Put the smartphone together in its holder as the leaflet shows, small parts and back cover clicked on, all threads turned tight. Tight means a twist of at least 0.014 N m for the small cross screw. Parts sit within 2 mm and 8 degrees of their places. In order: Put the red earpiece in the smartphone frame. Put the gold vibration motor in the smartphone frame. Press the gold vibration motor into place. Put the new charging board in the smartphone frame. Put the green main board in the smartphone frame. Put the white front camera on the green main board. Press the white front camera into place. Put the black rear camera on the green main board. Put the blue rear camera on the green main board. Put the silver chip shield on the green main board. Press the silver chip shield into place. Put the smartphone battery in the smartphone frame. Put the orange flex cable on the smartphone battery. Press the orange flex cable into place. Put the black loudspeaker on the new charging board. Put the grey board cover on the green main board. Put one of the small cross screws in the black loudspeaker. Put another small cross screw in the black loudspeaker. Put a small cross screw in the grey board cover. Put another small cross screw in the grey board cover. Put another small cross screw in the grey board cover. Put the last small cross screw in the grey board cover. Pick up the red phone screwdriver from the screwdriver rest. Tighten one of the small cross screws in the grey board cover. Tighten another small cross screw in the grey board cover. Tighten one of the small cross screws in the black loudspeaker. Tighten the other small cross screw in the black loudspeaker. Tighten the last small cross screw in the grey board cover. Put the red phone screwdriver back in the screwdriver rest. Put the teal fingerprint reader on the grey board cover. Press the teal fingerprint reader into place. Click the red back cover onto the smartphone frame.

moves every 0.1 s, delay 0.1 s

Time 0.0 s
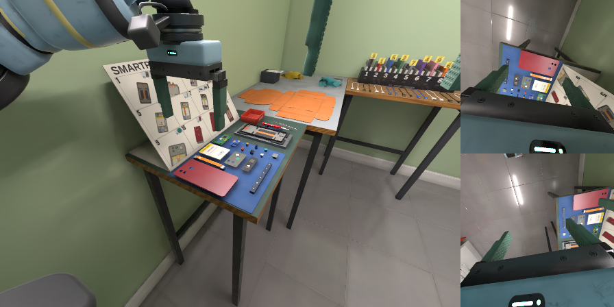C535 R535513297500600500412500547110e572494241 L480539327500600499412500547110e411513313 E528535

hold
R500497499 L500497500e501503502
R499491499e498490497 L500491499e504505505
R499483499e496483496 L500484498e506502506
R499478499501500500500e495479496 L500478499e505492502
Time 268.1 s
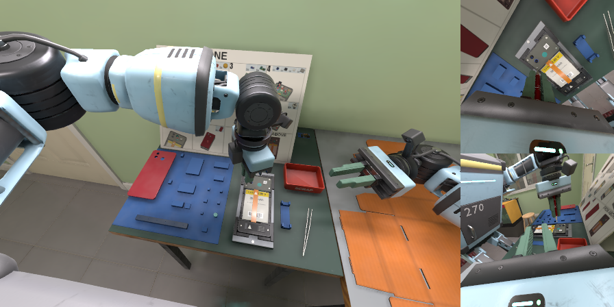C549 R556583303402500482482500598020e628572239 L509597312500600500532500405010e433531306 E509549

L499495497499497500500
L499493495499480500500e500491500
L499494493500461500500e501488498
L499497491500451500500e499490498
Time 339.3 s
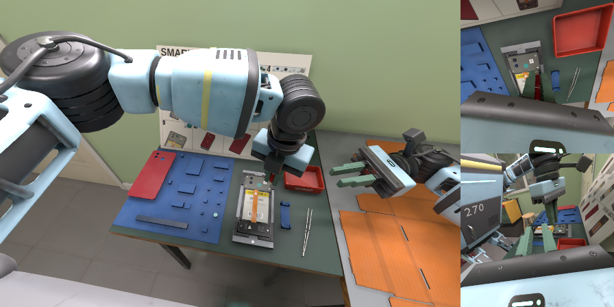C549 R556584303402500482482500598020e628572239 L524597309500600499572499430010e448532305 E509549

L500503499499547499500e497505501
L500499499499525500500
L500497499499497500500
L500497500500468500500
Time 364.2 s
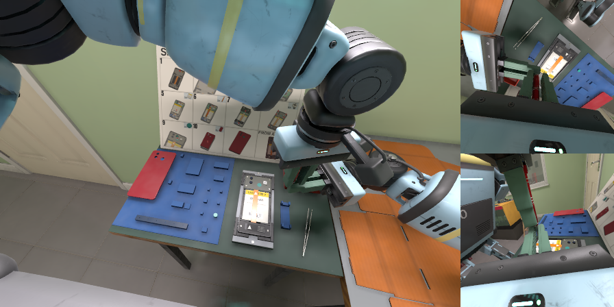C549 R528583298402500482482500598007e624577243 L529578296499600499402499482017e456503293 E509549

R517500502 L486499482e487505507
R525500503499501499500 L472500486499504500500e474500507
R529501501 L459500489499512500500e461502509
R524502500494506494500 L458505494500522500500e459513513
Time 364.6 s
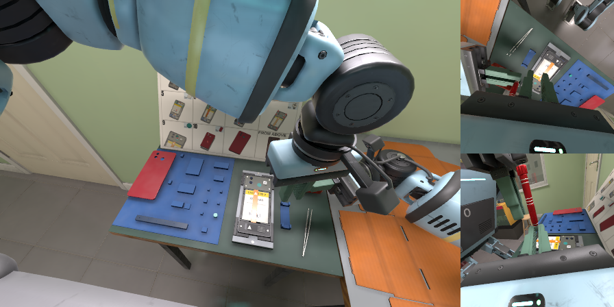C549 R535584299402501483483501598007e625575241 L524578288499600499401499484017e450503295 E509549

R512505500486515487500 L469512501500529500500
R505506499482521482500 L478517504500533501500
R502508498481523480500 L481519504500535501500
R501507497482522480500 L482517504500533500500
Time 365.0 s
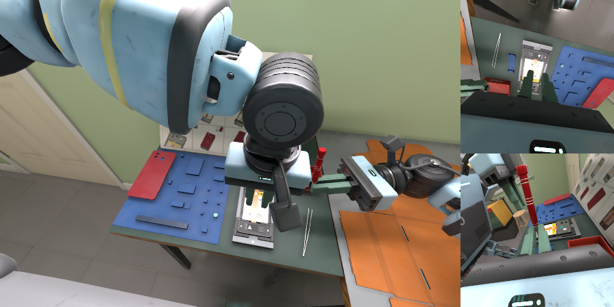C549 R542586299402520504508523597007e635563230 L508583287499600500405499531017e434512301 E509549

R501507496483520482500 L484514504500530500500
R501506496484518484500e507470495 L487513503500527500500e488510503
R501506496485517486500e504473500 L489512502500525501500e491507502
R501506496486516487500e501478504 L489511503500524500500e490508502
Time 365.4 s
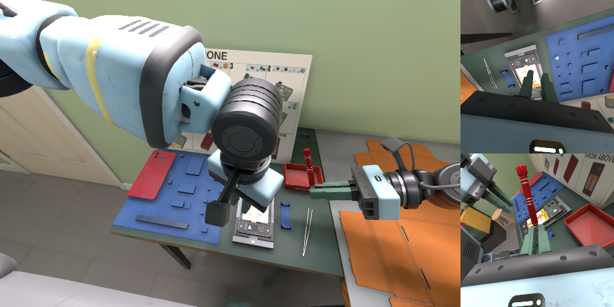C549 R542589297415548523543538582007e638551227 L502590289500600500427500569017e428517302 E509549

R500506495486515487500 L489510503500523500500
R498507494486515486500 L489510503500523500500
R496508493486516486500 L489510502500523500500
R495508492487516486500 L489511502499523500500
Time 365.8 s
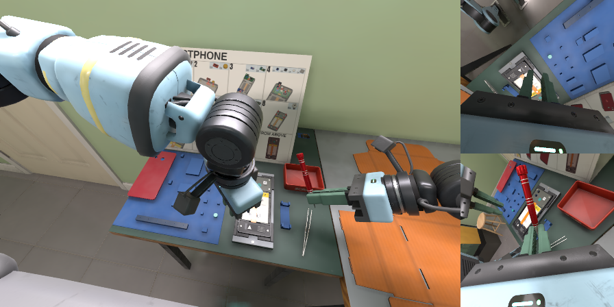C549 R542592295431566528565541564007e638546230 L498594290500600500452500588017e424520303 E509549

R493509491485518485500 L487512503499526500500
R491511490483521483500 L485514503500530500500e487508499
R490511489481522481500e471483551 L486515503500529500500
R489511487480523480500e462481555 L488514503500526501500
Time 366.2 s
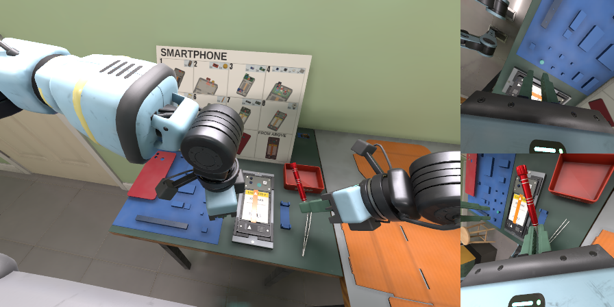C549 R539595291456586527587534534007e632541243 L492599291500600499490501599017e418525303 E509549

R490511487480524480500e455483553 L492514502499518501500
R491512486480524480500e453486547 L496514500499508500500
R491512488485518484500 L499509500e498507501
R491515490491511490500 Le499506501
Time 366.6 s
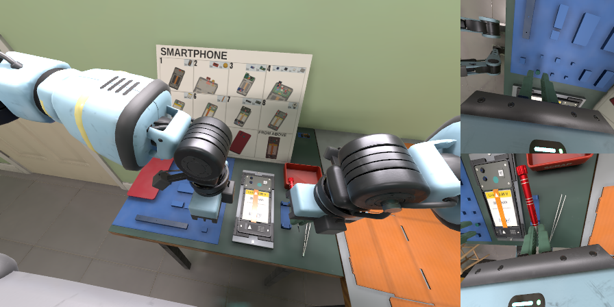C549 R535600285491599508599510494007e614534266 L489605292500600498517502599017e416528303 E509549

R494516493495505496500
R496513496
R498508498
R499503499
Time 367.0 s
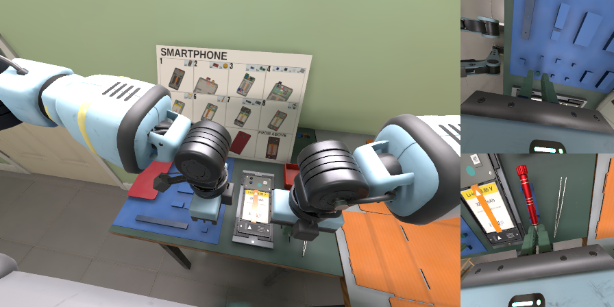C549 R532607282501600499599499483007e606536272 L488606292500600498517502599017e415530303 E509549

R499500500500500500500
R500500500
hold
hold
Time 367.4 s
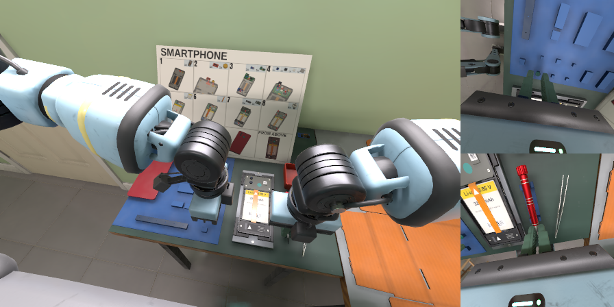C549 R531607282501600500599499483007e606536273 L488606292500600498516502599017e416530303 E509549

R500502500499499500500 L500503500
R500503500498498500500 L500506501
R500504500 L500508501501500500500
R500504500 L500507501
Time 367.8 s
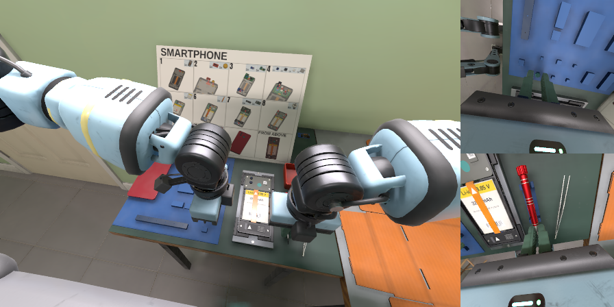C549 R532608282501600498599499485007e605537273 L488608292500600499516501599017e416531304 E509549

R500504500
R500504500 L500501500
hold
hold
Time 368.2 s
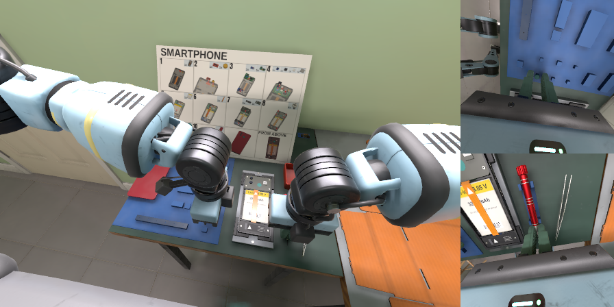C549 R532610282501600498599499485007e605538273 L488609292500600499516501599017e416531304 E509549

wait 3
R500500500500500500510 L500500500500500500496
R500500500500500500508
L500500500500500500497
hold
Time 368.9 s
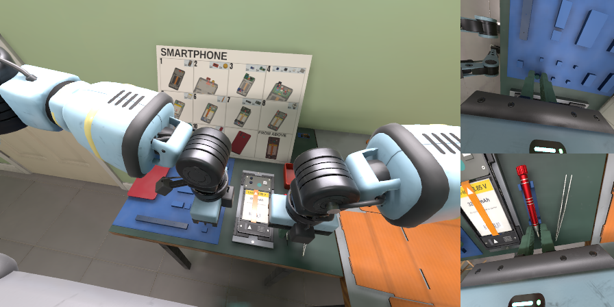C549 R532610282501600498599499485016e605538273 L488609292500600499516501599013e416531304 E509549

L500500500500500500497
hold
R500496500 L500498500
R500490500 L500494500
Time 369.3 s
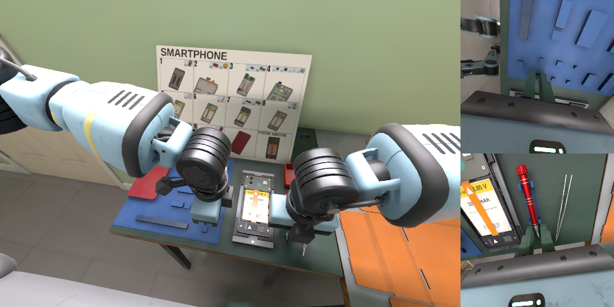C549 R532610282501600498599499485015e605538273 L488609292500600499516501599010e416531304 E509549

R504485500 L501489501
R509483500 L502485502
R519483500 L510486507
R530482500e527489477 L523492516e520495503
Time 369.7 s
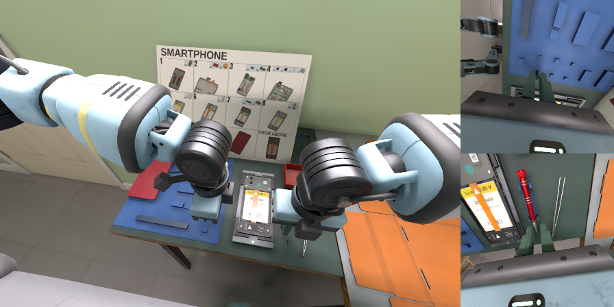C549 R533604282501600498599499485015e608535271 L489605293500600499517501599010e416529303 E509549

R537481500e531488470 L533497523e529499505
R541480500e532491466 L538499526e535503505
R538481500e529494466 L538500526e535505502
R533484499e523496470 L536501525e535507501
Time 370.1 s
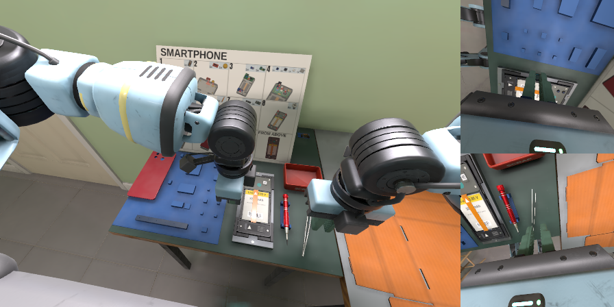C549 R548596282500600498599499485015e620531259 L501602301500600499516501599010e427529305 E509549

R528486499 L531500521e529504500
R524488500 L523500516
R517493500 L514505510
R508496500 L508508506
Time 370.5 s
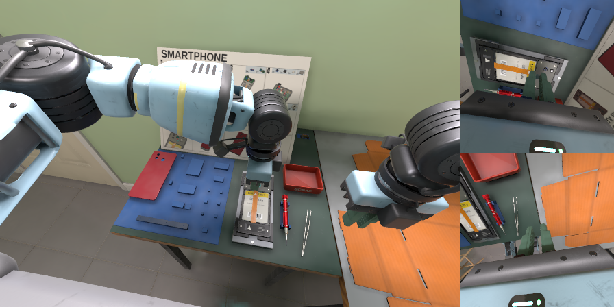C549 R561591282500600498599500485015e629530248 L515604311500600498516502599010e440532306 E509549

L504507504
hold
L500501500
hold
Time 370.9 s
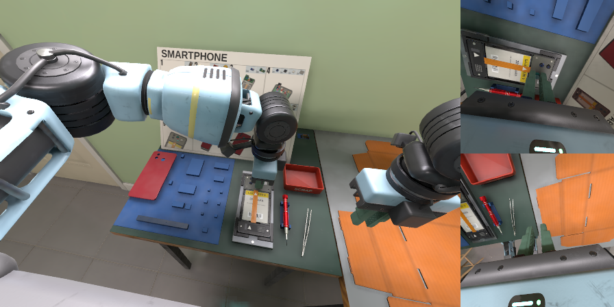C549 R563590282500600498599499485015e630530246 L517606313500600499516501599010e443534306 E509549

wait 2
L500501500
L500502500
L500503500
L500503500
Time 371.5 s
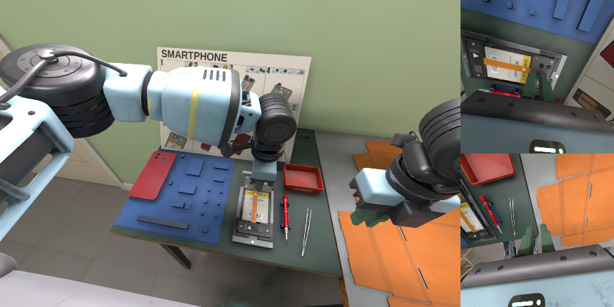C549 R563590282500600498599499485015e630530246 L517607313500600499516501599010e443534306 E509549

L500502500
L500501500
hold
hold
L500500500500500500506
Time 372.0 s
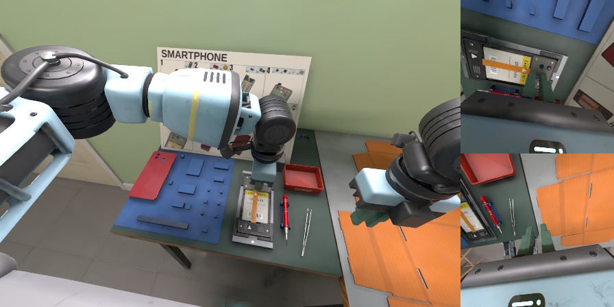C549 R563590282500600498599499485015e630530246 L517608313500600499516501599010e443535306 E509549

hold
hold
hold
L500499500
L500496500
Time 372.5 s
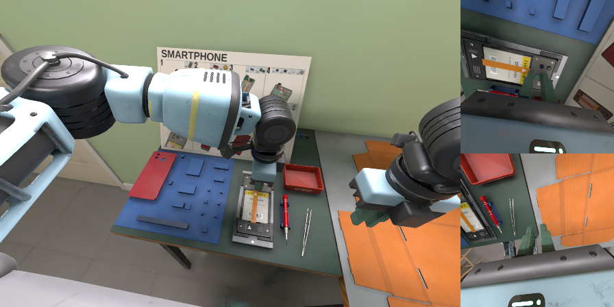C549 R563590282500600498599499485015e630530246 L517608313500600499516501599016e443535306 E509549

L500495497
L500498490
L499501489
hold
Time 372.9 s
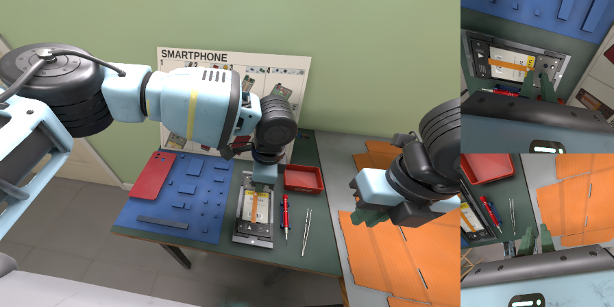C549 R563590282500600498599499485015e630530246 L517606310500600499516501599016e443534306 E509549

L500502499
L500504500
L500506500
L500506500
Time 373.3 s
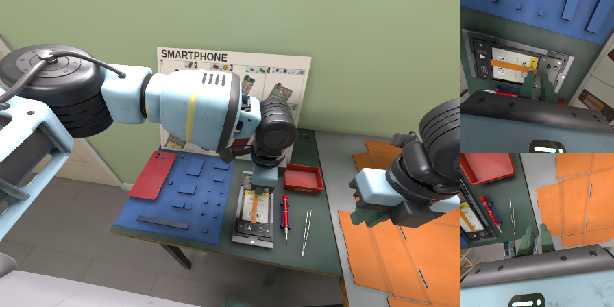C549 R563590282500600498599499485015e630530246 L517607309500600499516501599015e443535306 E509549

L500507500
hold
L500502500
L500494500
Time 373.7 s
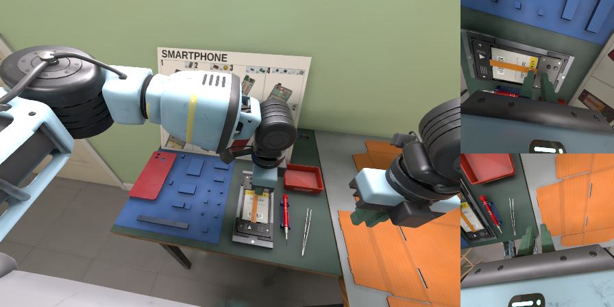C548 R563590282500600498599499485015e630530246 L517608310500600499516500599015e443535306 E509549

L500491500
L500493500
hold
hold
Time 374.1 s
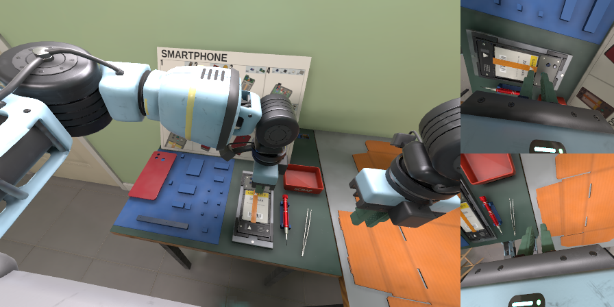C549 R563590282500600498599499485015e630530246 L517605309500600499516501599016e442534306 E509549

L500500500
L498499500500499500540
L494496501500496500540
L487495503500492500540e486492500
L478498505500487500540e478492500
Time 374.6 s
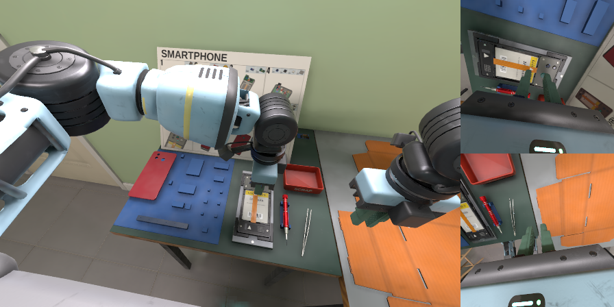C549 R563590282500600498599499485015e630530246 L515604310500600499512501599040e439532306 E509549

L468500506500481500540e469494500
L456501508499474500500e460495499
L449500510499469500500
L446499511500467500500
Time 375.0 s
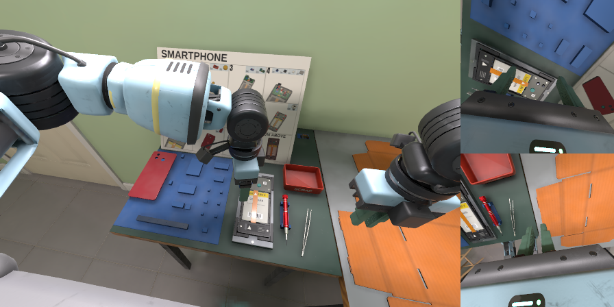C549 R563590282500600497599499485015e630530246 L502604312500600499486501599087e428530305 E509549

L446500511500468500500
L446500511500468501500e453496486
L445500511500467501500e455496483
L446500511500467500500e455498480
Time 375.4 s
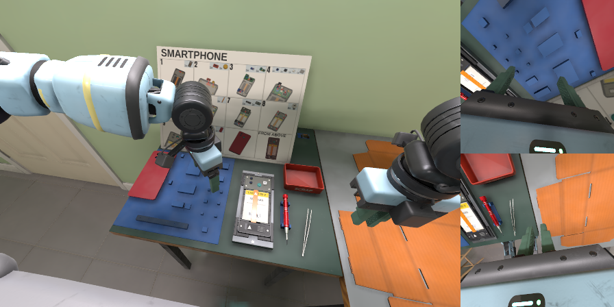C549 R563590282500600498599499485015e630530246 L476604318500600499436501577087e401529299 E509549

R500501500 L446501510499467500500
L447500511500468500500
L453500510500471501500
L462500507500477501500
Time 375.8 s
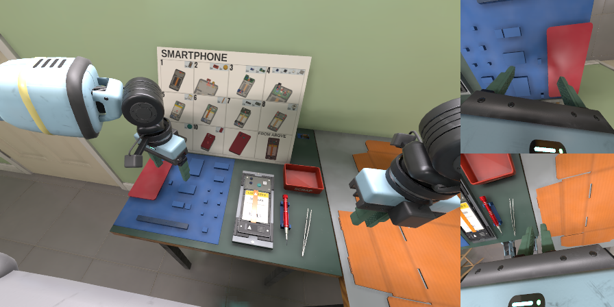C549 R563590282500600498599499485015e630530246 L456604322501600499409501542087e387530291 E509549

L474504505500484500500e485501488
L486509503500492500500
L494509502500497500500
hold
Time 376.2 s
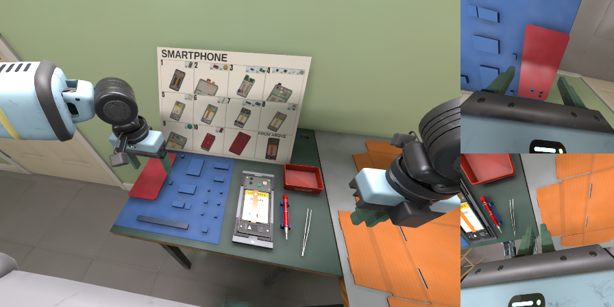C549 R563590282500600498599499485015e630530246 L444606324501600499401501517087e380532286 E509549

hold
hold
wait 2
L500503500
L500506500
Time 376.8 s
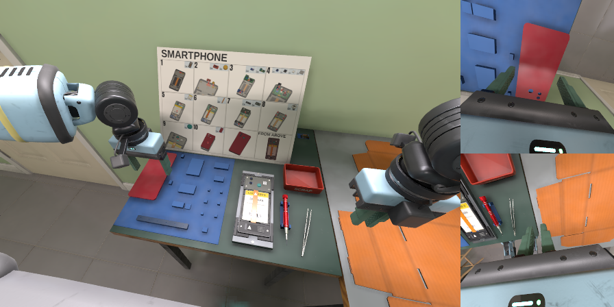C549 R563590282500600498599499485015e630530246 L443607324501600499401501517087e380532286 E509549

L500508500
L501508500
L500505499
hold
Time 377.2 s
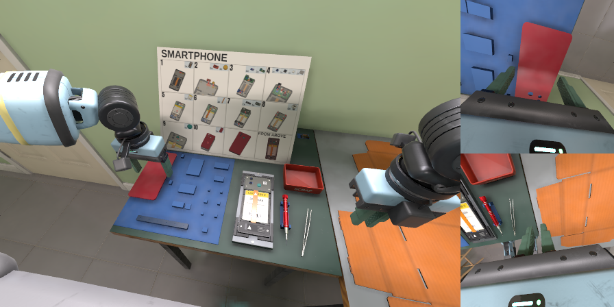C549 R563590282500600498599499485015e630530246 L444610324501600499401501517087e380533286 E509549

hold
hold
L500500500500500500496
hold
hold
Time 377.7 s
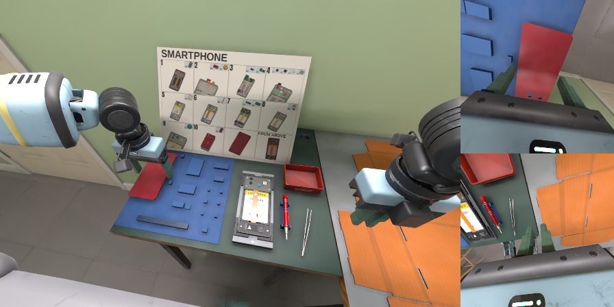C549 R563590282500600498599499485015e630530246 L443610324501600499401501517087e380533286 E509549

L500500500500500500496
hold
L500500500500500500496
hold
L500500500500500500496
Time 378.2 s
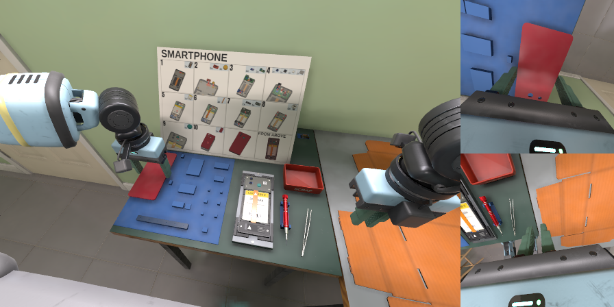C549 R563590282500600498599499485015e630530246 L443610324501600499401501517078e380533286 E509549

L500497500
L500493500
L503488500
L507485498
L518487494
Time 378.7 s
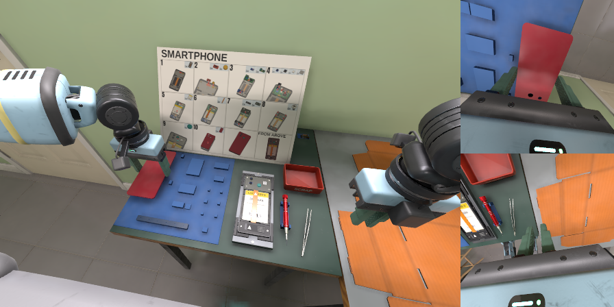C549 R563590282500600498599499485015e630530246 L444607324501600499401501517078e380532286 E509549

L533493489e521493515
L544498486e529493520
L548500484e534493521
L549501483
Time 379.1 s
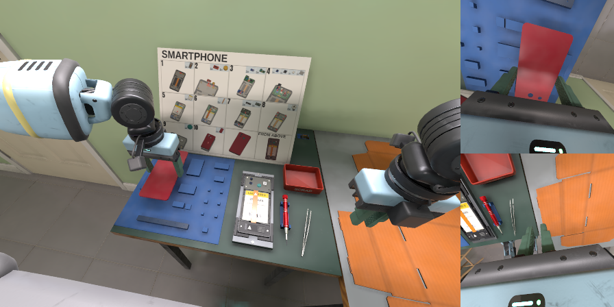C549 R563590282500600498599499485015e630530246 L456604320501600499401501517078e388530291 E509549

L550500483
L550500483
L550500484e546497516
L550500484e547495513
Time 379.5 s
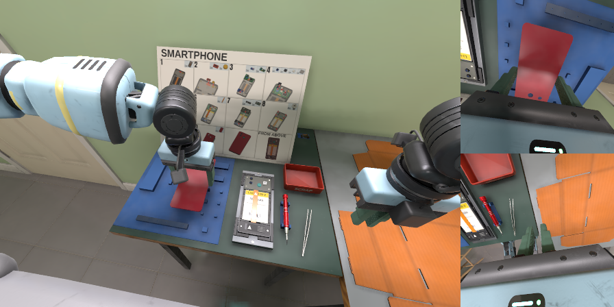C549 R563590282500600498599499485015e630530246 L480603311500600499401500517078e410527302 E509549

L550500483
L548500483
L547499485
L541500487e540502502
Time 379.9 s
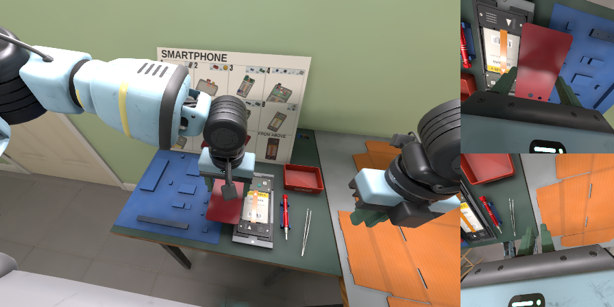C549 R563590282500600497599499485015e630530246 L499604305500600499401500517078e425528305 E509549

L532501489e533501500
L521503493e522500499
L511508496e512503500
L504508499e505505500
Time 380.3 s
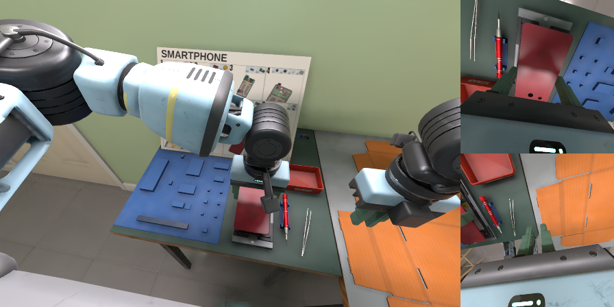C549 R563590282500600498599499485015e630530246 L513604300500600499401500517078e440528305 E509549

hold
hold
hold
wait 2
L500502500
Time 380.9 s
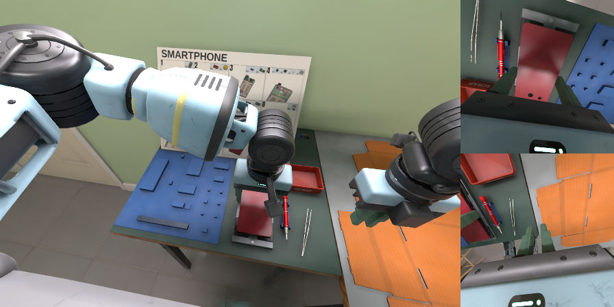C549 R563590282500600498599499485015e630530246 L514606300500600499401501517078e441530305 E509549

L500503500
L500503500
L500503500
hold
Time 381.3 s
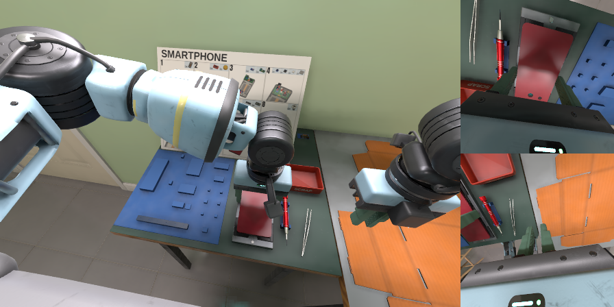C549 R563590282500600498599499485015e630530246 L514607300500600499401501517078e441530305 E509549

hold
hold
L500500500500500501510
L500500500500500501508
hold
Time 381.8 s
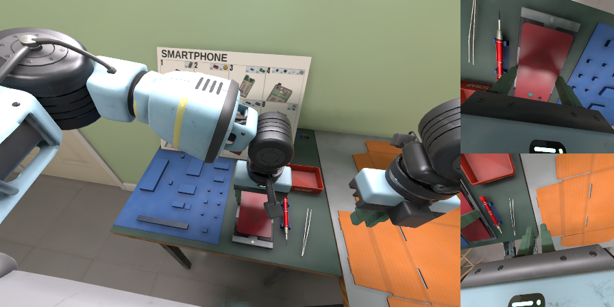C549 R563590282500600498599499485015e630530246 L515608300500600499401500517086e441530305 E509549

hold
L500497500
L500492500
L500491500
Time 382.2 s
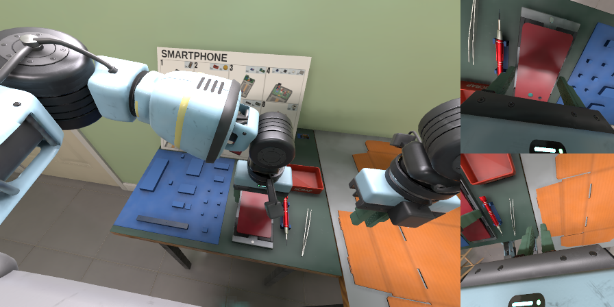C549 R563590282500600498599499485015e630530246 L515607300500600499401500517086e441530305 E509549

hold
hold
hold
L500502500500500499460
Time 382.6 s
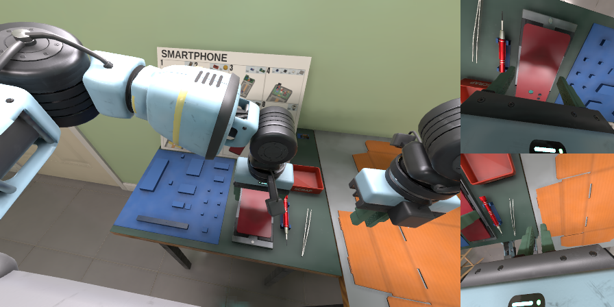C549 R563590282500600498599499485015e630530246 L515605300500600499401500517086e441529305 E509549

L500503500500500499460
L500502500500500500460
L500501500500500500470
hold
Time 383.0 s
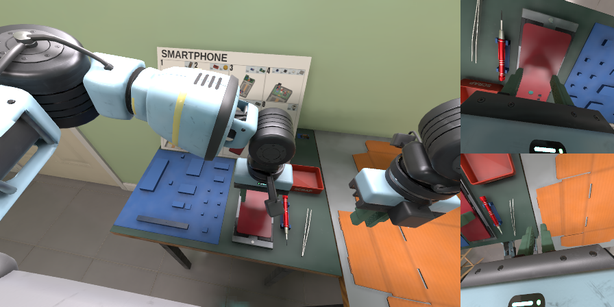C549 R563590282500600498599499485015e630530246 L515606300500600499401500517049e441530305 E509549

hold
hold
L500502500
L500504500
L500507500
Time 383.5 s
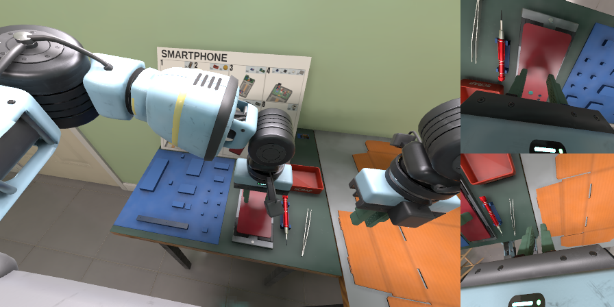C549 R563590282500600498599499485015e630530246 L514607300500600499401501517040e441530305 E509549

L500510500
L500514500
L500517500
L500517500
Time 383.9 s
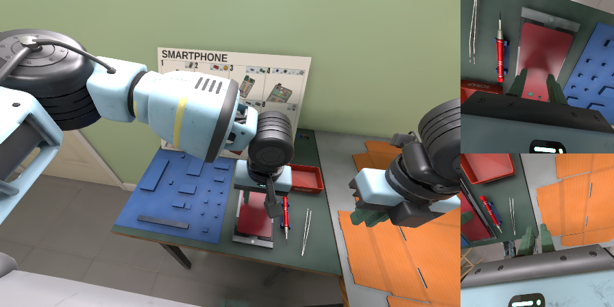C548 R563590282500600498599499485015e630530246 L515608301501600499401501517041e441531306 E509549

L500515500499500500500
L500504500
L500493500
L500491500e499493500
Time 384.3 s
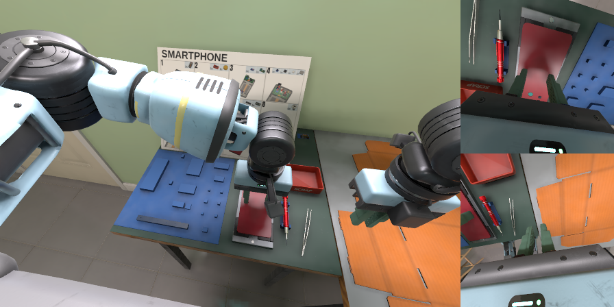C549 R563590282500600497599499485015e630530246 L514607300500600499401500517041e441531305 E509549

Le500493499
hold
hold
L492482500
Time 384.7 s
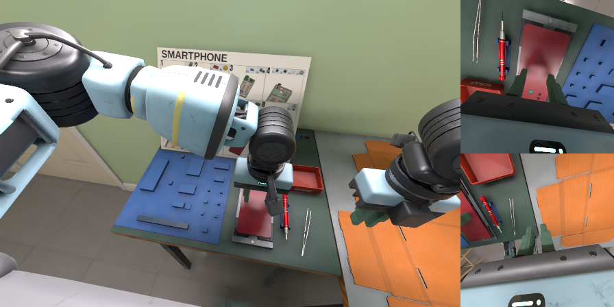C549 R563590282500600498599499485015e630530246 L515605300500600499401500517040e441529305 E509549

L482465499
L472463499
L466470499
L467476499e465483493
